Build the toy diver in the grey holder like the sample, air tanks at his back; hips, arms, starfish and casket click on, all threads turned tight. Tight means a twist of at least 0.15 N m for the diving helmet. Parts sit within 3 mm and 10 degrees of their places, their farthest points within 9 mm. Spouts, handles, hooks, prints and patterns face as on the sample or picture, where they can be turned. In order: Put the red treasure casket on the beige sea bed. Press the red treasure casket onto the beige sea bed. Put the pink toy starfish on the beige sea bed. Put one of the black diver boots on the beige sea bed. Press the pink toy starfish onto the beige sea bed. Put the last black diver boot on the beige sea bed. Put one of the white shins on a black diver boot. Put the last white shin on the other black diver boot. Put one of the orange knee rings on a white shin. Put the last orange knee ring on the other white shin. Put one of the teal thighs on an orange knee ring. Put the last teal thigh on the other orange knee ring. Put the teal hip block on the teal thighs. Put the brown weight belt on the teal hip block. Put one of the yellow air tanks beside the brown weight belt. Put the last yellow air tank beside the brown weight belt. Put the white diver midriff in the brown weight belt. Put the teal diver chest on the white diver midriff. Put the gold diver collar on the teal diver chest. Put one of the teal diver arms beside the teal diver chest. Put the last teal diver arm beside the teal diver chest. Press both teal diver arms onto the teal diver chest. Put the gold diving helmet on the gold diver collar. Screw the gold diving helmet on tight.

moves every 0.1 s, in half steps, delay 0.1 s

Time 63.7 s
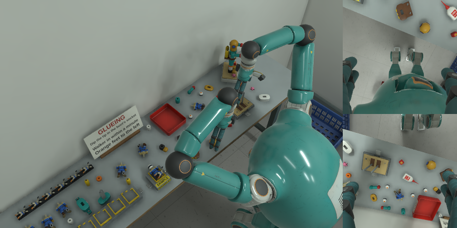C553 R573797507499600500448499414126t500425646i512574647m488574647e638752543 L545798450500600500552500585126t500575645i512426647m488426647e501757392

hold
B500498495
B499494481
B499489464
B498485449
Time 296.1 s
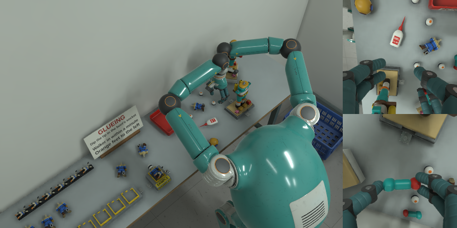C553 R558840562500600500464500407050t500466646i512532647m488535647e632774549 L548825522500600500434500575043t500531646i512470647m488470647e493778473

R526398484500444500500
R540404475498442498500
R556422469498442498500
R565442463498446500500e564480485
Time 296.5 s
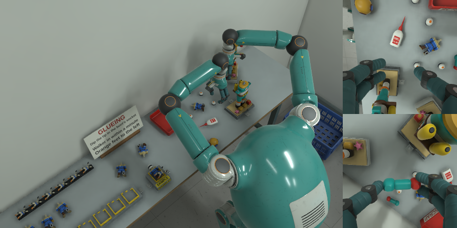C553 R564820558500600500500500400050t500466646i512532647m488535647e637769546 L548825522500600500434500575043t500531646i512470647m488470647e493778473

R561464465500456500500
R554482469500468498500
R546492473498476498500
R542494477498478500500
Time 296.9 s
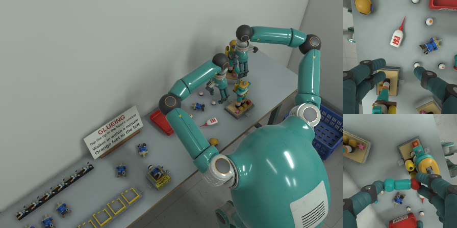C553 R578811550500600500536500407050t500466646i512532647m488535647e652766543 L548825522500600500434500575043t500531646i512470647m488470647e493778473

R542494477500476500500
R544496475500476500500
R542502475498474500500
R540508477498474498500
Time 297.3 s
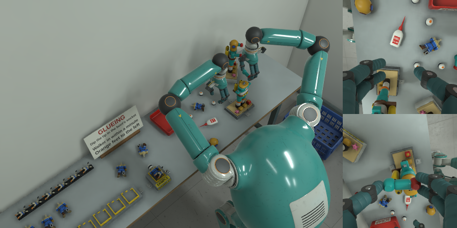C553 R588810545500600500552501415050t500466646i512532647m488535647e662768542 L548825522500600500434500575043t500531646i512470647m488470647e493778473

R530512484500478498500
R518514490500482500500
R506510496498490500500
R502504500
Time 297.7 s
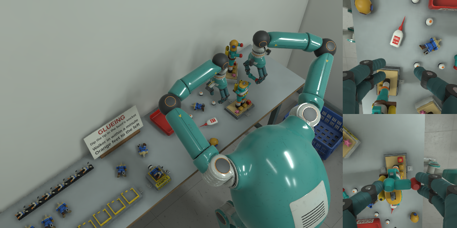C553 R593813541500600501565500424050t500466646i512532647m488535647e666770541 L548825522500600500434500575043t500531646i512470647m488470647e493778473

hold
hold
R498510502500500500500
R496520504
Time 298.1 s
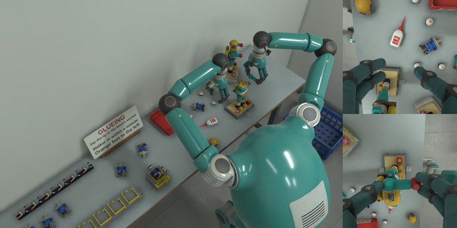C553 R593813541500600500565500424050t500466646i512532647m488535647e666770541 L548825522500600500434500575043t500531646i512470647m488470647e493778473

R496528504502498500500
R498530502
R500528500500500500500
R500522500e504500498
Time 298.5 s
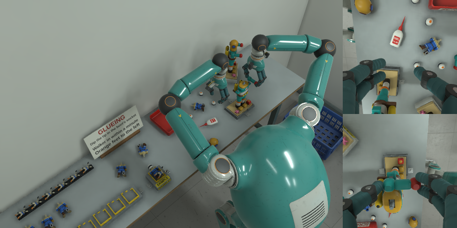C553 R593820542500600500566500425050t500466646i512532647m488535647e666772542 L548825522500600500434500575043t500531646i512470647m488470647e493778473

R500516500
R500510500
R500506500
hold
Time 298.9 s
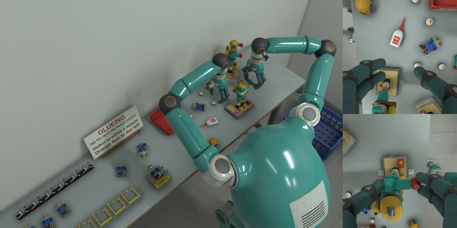C553 R593823542500600500566500425050t500466646i512532647m488535647e667772541 L548825522500600500434500575043t500531646i512470647m488470647e493778473

R500500500
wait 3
R500502500t500508498i500493498m500493499
Rt500503500i500498500m500498500
Rt500499500i500501500m500501500
Rt500498500i500502500m500502500
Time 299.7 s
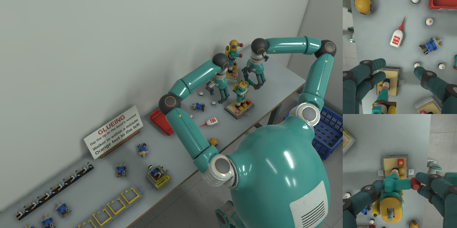C553 R593823542500600500566500425051t500466646i512532647m488535647e667772541 L548825522500600500434500575043t500531646i512470647m488470647e493778473

Rt500497500i500504500m500503500
Rt500496500i500504500m500504500
hold
Ri500503500m500501500
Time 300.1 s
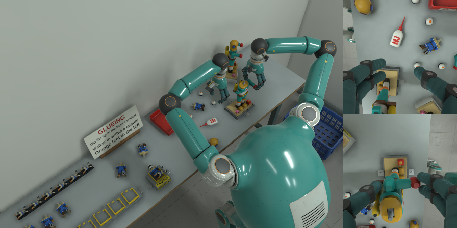C553 R593823542500600500566500425059t500462646i512536647m488539647e667772541 L548825522500600500434500575043t500531646i512470647m488470647e493778473

Rm500499500
hold
hold
R500490500 L498494506
R500476500 L492486512
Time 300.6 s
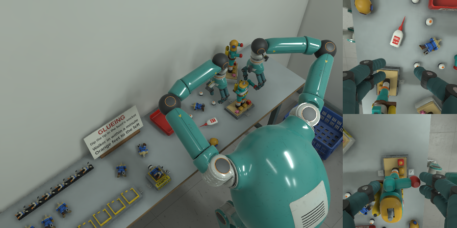C553 R593823542500600500566500425061t500460646i512538647m488539647e667772541 L548825522500600500434500575043t500531646i512470647m488470647e493778473

R500458500 L486474522
R500446500 L480462530
R500454500 L479456534
R500470498 L479460534
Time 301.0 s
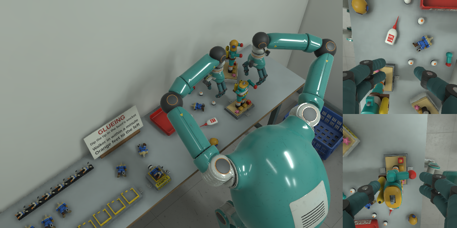C553 R593813542500600500566500425061t500460646i512538647m488539647e666770541 L544818528500600500434500575043t500531646i512470647m488470647e495776474

R500486500 L484472526
R500496500 L490482516e512482500
L496490508
L498496502
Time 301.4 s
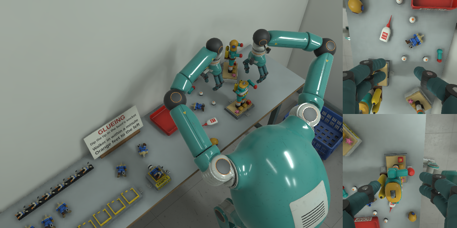C553 R593811542500600500566500425061t500460646i512538647m488539647e665769541 L541813533500600500434500575043t500531646i512470647m488470647e498773475

hold
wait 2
B500498500
B500494500
B500490500
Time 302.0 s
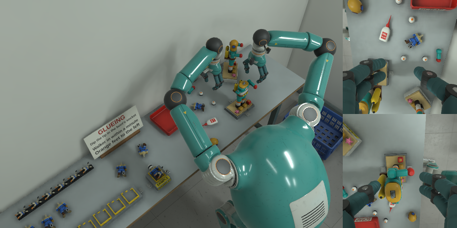C553 R593811542500600500566500425061t500460646i512538647m488539647e665769541 L541812533500600500434500575043t500531646i512470647m488470647e499772475

B500487500
B499484500
B499480500
B499477500
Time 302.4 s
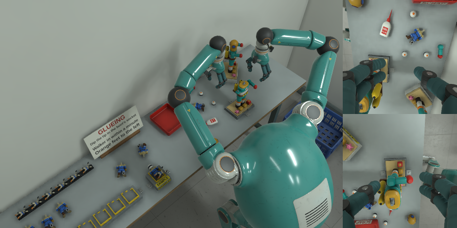C553 R599811545500600500566500425061t500460646i512538647m488539647e672769545 L547813536500600500434500575043t500531646i512470647m488470647e506772479

B500474500
B500471500
B499468500
B499467500
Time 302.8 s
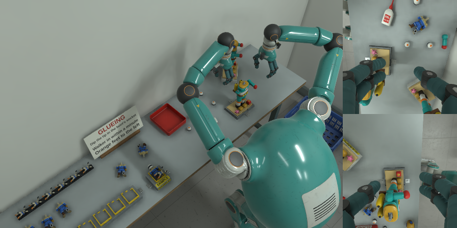C553 R607811551500600500566500425061t500460646i512538647m488539647e680769549 L556812542500600500434500575043t500531646i512470647m488470647e513772483

B499465500
B499464500
B499463500
B499463500
